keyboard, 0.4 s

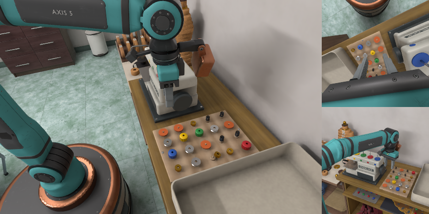R -7 350 424, 0 100 0, -11 0 99, 43. Camera 530, -5 67 74, 100 8 0

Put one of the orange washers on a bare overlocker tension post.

> a18 f80 w7 e14
